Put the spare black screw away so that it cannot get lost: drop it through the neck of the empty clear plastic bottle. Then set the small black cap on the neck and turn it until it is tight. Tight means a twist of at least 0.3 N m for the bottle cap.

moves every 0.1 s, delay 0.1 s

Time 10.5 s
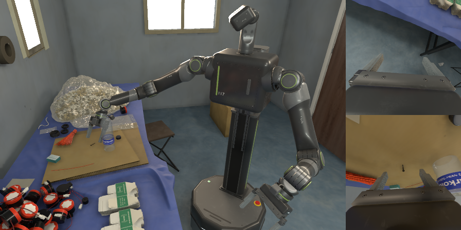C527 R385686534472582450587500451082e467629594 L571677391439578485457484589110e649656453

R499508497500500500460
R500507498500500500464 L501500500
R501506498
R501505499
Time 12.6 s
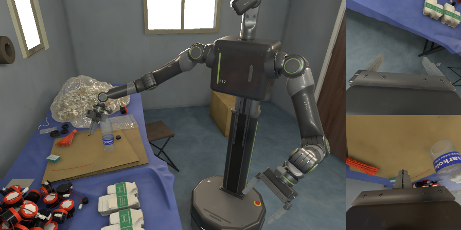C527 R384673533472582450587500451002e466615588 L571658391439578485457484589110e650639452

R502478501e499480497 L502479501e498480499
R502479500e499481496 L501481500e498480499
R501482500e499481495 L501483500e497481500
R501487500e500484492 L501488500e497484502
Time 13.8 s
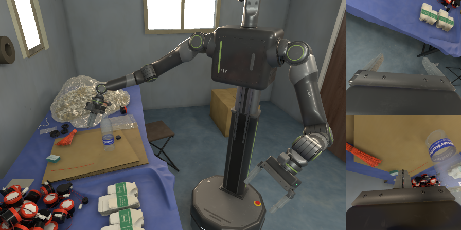C527 R384661533472582450588501452002e466601588 L571647391439578485457484589110e649626453

R500479505505490508500
R501480506507487510500
R502479506510483513500
R504478507513480516500
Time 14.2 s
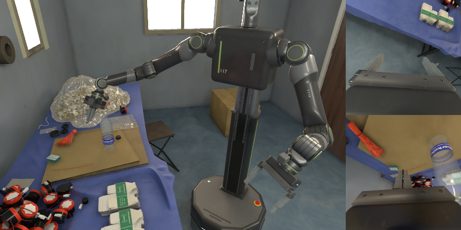C527 R384653535469582452593517469002e466598593 L571647391439578485458484589110e649626453

R506478508515476518500
R509478507517473519500
R512478505520470521500
R515479504521468522500
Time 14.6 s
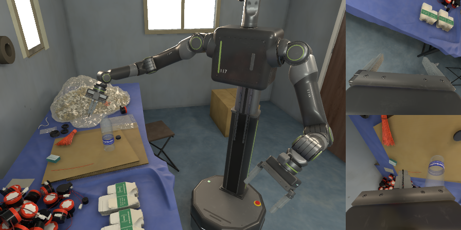C527 R386643538462583460588546513002e467593602 L571647391439578485458484589110e649626453

R517481501521468521500
R519483499521467520500
R521485497521467520500
R523486496521467519500
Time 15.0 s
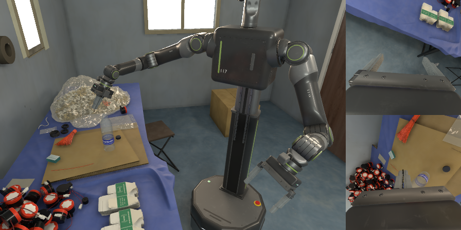C527 R394636538453582466548556567002e468588610 L571647391439578485458484589110e649626453

R525488494521466518500
R526489493520466518500
R526490492519469517500
R526490492517472516500
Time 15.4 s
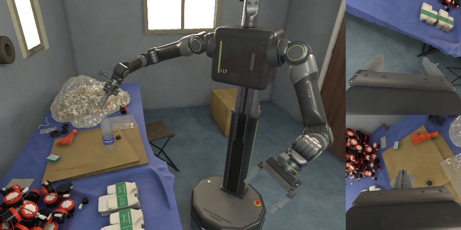C527 R405631535448578465491535593002e470583617 L571647391439578485458484589110e649626453

R525492492515475513500
R523493492513479511500
R521493493510483510500
R520494493507486508500
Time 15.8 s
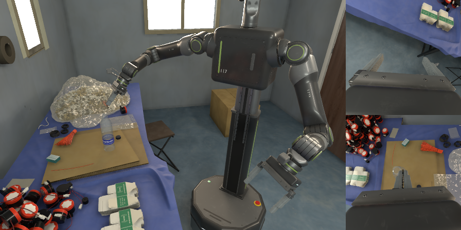C527 R415628531445575463453509588002e472581619 L571647391439578485458484589110e649626453

R518495493504491505500
R514496493502495503500
R508497496
hold
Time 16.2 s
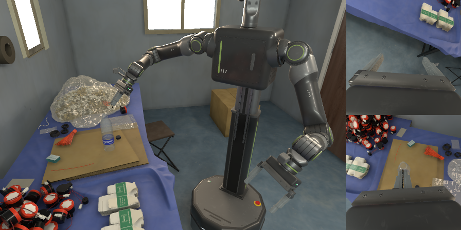C527 R421626528444573460442500581002e473582620 L571647391439578485458484589110e649626453

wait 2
R502499501
R500499500
R493500495
R485502490
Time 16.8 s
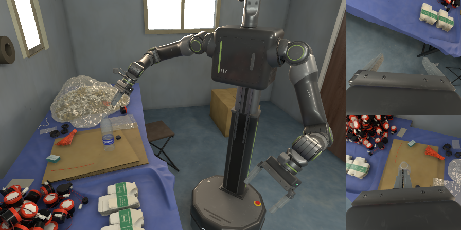C527 R421626528445573460442500581002e473583620 L571647391439578485458484589110e649626453

R481504487 L501500500
R482506487
R488509492
R495511496
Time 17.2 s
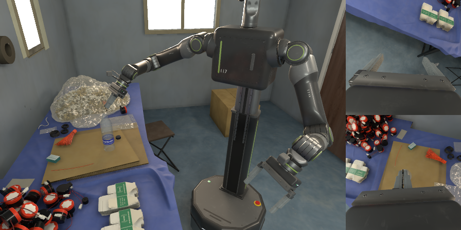C527 R413629522445573460442500581002e472593612 L571647391439578485457484589110e649626453

R500511499500500501500
R502509501
R502505501
R501501501500500500515
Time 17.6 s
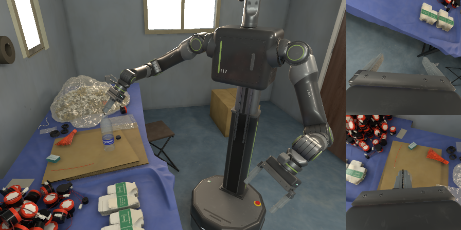C527 R412634521444573460442500581002e474599609 L571647391439578485458484589110e649626453

hold
hold
hold
hold
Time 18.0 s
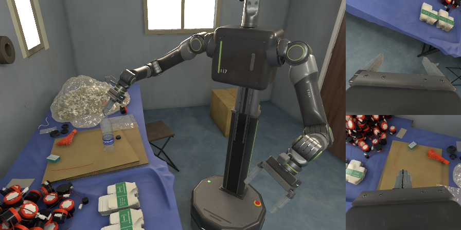C527 R411634521444573460442500581003e474599609 L571647391439578485457484589110e649626453

hold
hold
hold
hold
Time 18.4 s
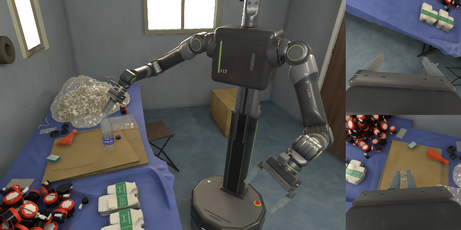C527 R412634521444573460442500581017e474599609 L571647391439578485457484589110e649626453

hold
hold
hold
hold
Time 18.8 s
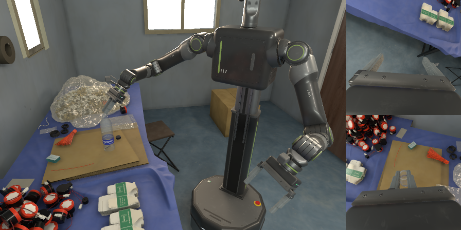C527 R412634521444573460442500581017e474599609 L571647391439578485458484589110e649626453

R501491505500501499500
R499485510500503498500
R497491516500508494500
R496500519499514490500
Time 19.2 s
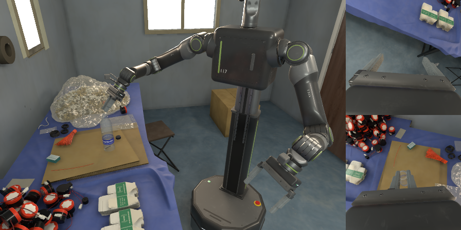C527 R411631523445574462444501583017e473595611 L571647391439578485458484589110e649626453

R495506520497519487500
R495510520495524485505
R496513521494529484500
R498515521494532483512
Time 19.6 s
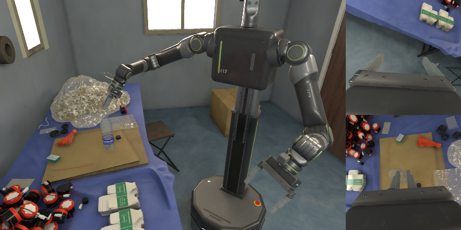C527 R408634532451583473471513595017e470591611 L571647391439578485457484589110e649626453

R500518520494536482500
R502521518493539481508
R505523515493540482500
R507523513494540483508
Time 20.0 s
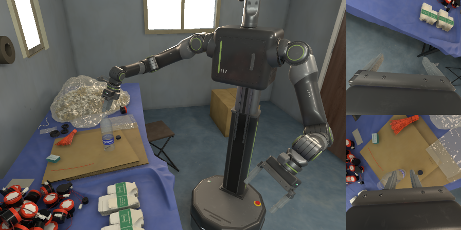C527 R408643541466593488530523593037e469593607 L571647391439578485457484589110e649626453

R509524510495541485500
R510525508496540486507
R510526506497538488500
R510526503499535490500
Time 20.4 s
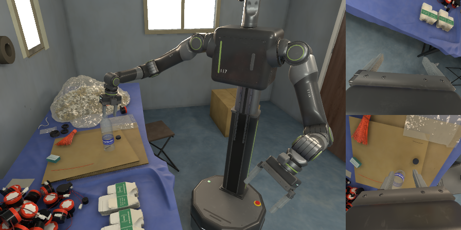C527 R411654545485599495583515554052e470599601 L571647391439578485457484589110e649626453

R510525502500531492500
R509524501500527494500
R508524501500521496500
R508523501500515498503
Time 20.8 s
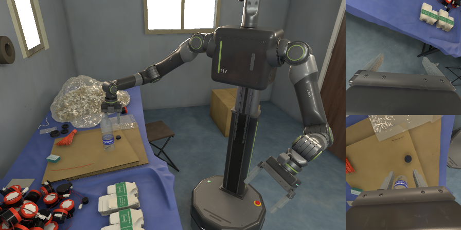C527 R414666546497600499600503508052e472606595 L571647391439578485457484589110e649626453

R507520501501509499500
R505516501501505499500
R503509500
hold
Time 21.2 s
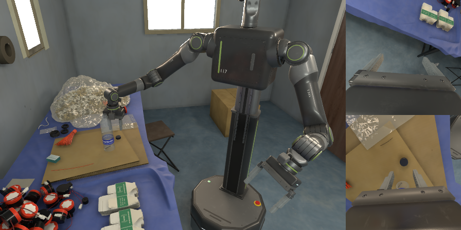C527 R417676546500600500600500491055e474610591 L571647391439578485457484589110e649626453

hold
hold
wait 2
R502508505500500500497
R503518509500500500494
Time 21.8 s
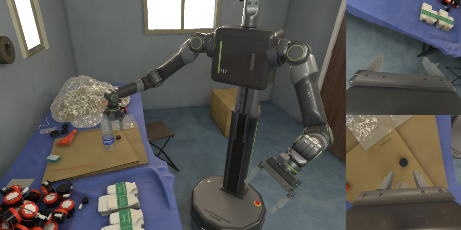C527 R417677546500600500600500491055e474611591 L571647391439578485457484589110e649626453

R504522509
R503520507500500500493
R502517504
R502513501
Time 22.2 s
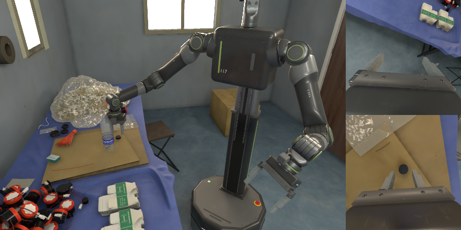C527 R418686550500600500600500491048e477613590 L571647391439578485458484589110e649626453

R502510500
R501507500
R501503501
R501500501
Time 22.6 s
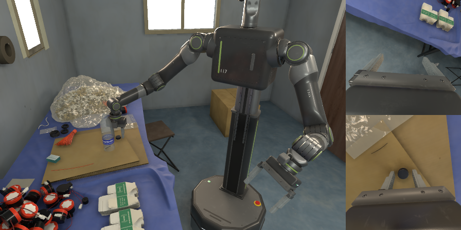C527 R418691550500600500600500491048e477615587 L571647391439578485457484589110e649626453

hold
R501499500500500501460
R501499500500500501460
R501499500500500500460
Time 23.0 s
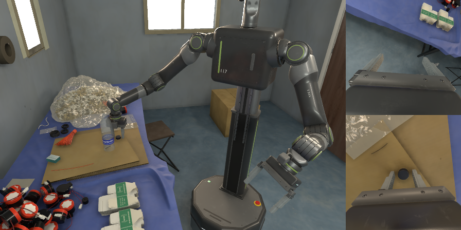C527 R418691550500600500600500491048e478615587 L571647391439578485458484589110e649626453

hold
hold
R502498501500500500463
hold
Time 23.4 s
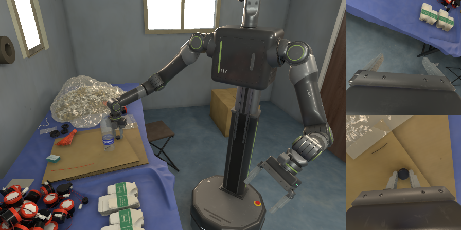C527 R418692550500600500600500491030e478615587 L571647391439578485457484589110e649626453

R501499501
hold
hold
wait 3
R498487500499499501500
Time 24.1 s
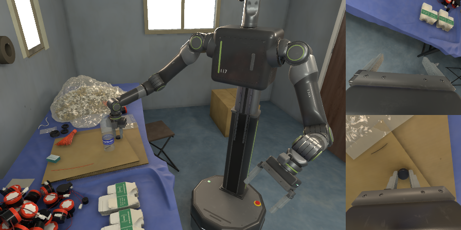C527 R418691550500600500600500491029e478615587 L571647391439578485457484589110e649626453

R494474499499497501500
R493462497499496500500
R493454495498496500500
R495450493498496500500
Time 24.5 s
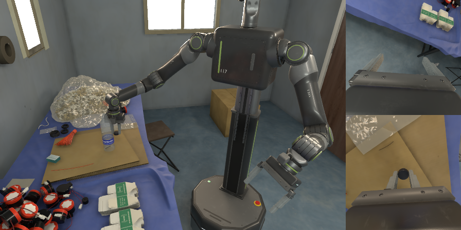C527 R415681549499600499600501495029e475611591 L571647391439578485458484589110e649626453

R497449491499497500500
R499450488500498500500
R500450485500498499500
R501451482501499499500
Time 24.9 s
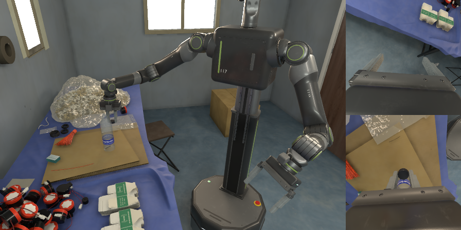C527 R413659545499600497600501500029e469602595 L571647391439578485458484589110e649626453

R501453480
R499457474501501500500
R497462469501503500500
R496474467501504500500
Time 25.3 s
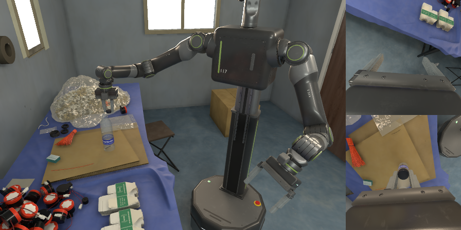C527 R413639536500600498600500500029e463596589 L571647391439578485457484589110e649626453

R497485467500504500500
R498493472500504500500
R500498477501503501500
R501501482501502501500
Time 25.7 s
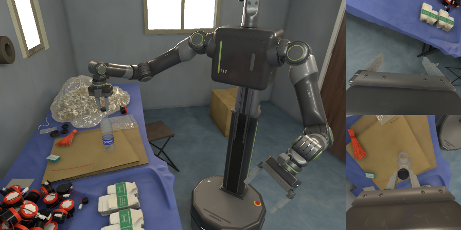C527 R411631521500600499600500494029e460596573 L571647391439578485457484589110e649626453

R502501487500502500500
R502500493
hold
hold
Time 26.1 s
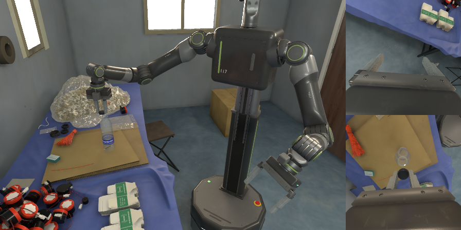C527 R411632515500600500600500491029e461597565 L571647391439578485457484589110e649626453

hold
hold
R502502510
R503504519
R503506517
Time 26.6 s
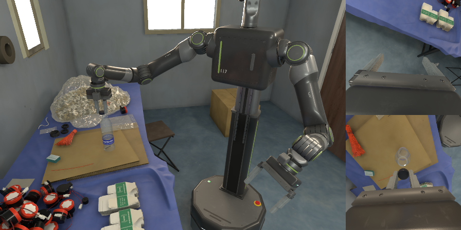C527 R411632516500600500600500491029e461597567 L571647391439578485457484589110e650626453

R502508511
R501509505
R501509501
R502508500
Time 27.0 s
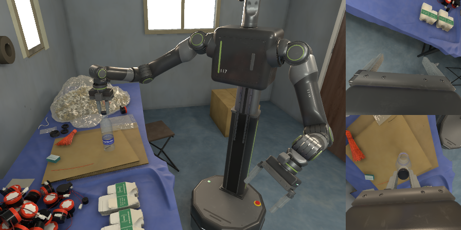C527 R411636522500600500600500491029e462598573 L571647391439578485458484589110e649626453

R502510501
hold
hold
hold
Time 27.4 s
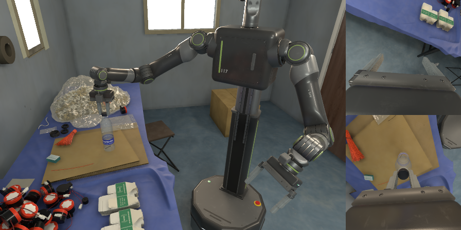C527 R412638522500600500600500491030e462599572 L571647391439578485458484589110e649626453

R502503501
R502503501500501500500
R501504501500508500500
R501505501500517500500
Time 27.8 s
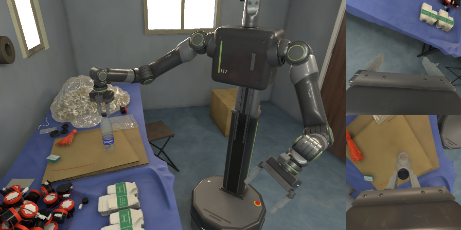C527 R411638522500600500600500491029e462599572 L571647391439578485458484589110e649626453

R501505501500531500500
R501505501500544500500
R501504501499549500500
R501504501499550500500
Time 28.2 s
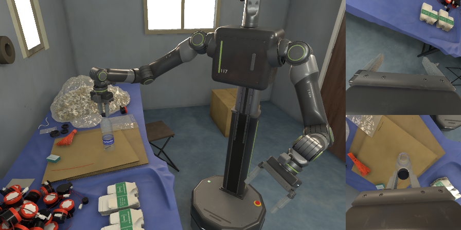C527 R411638521500600501586501448029e462599572 L571647391439578485458484589110e649626453

R500504502500550500500
R500504502500550500500
R501504501500550500500
R501504501500551500500
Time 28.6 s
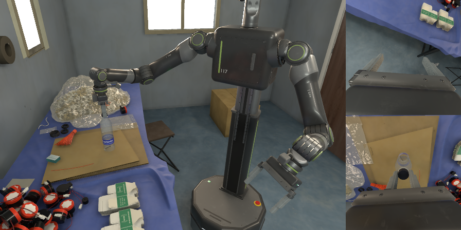C527 R411639521500600500527500404029e462599572 L571647391439578485458484589110e649626453

R501504502500550500500
R501504502500550500500
R501504502500551501500
R501503501500551500500
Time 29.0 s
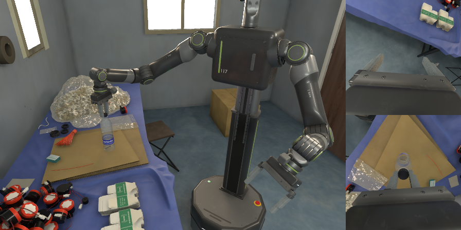C527 R411639521500600500452500412029e462599572 L571647391439578485458484589110e649626453

R501503502500550500500
R500503502500550500500
R501503502500550500500
R501503501501547500500
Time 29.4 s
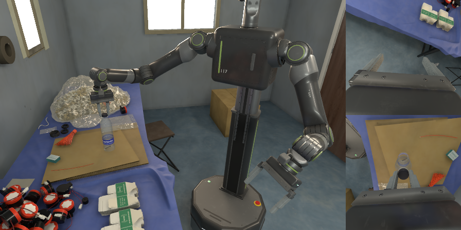C527 R411639521500600500405500470029e462599572 L571647391439578485458484589110e649626453

R501503501501529500500
hold
R501503502500502500500
hold
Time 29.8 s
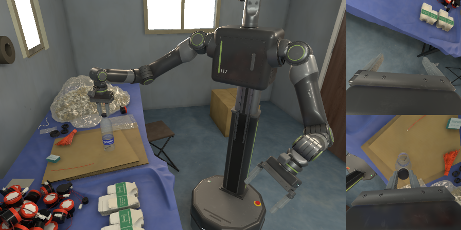C527 R411639521500600500401500514029e462599572 L571647391439578485458484589110e649626453

hold
hold
L500499501500500501500
L498498500500499502500
L495497500500498503500
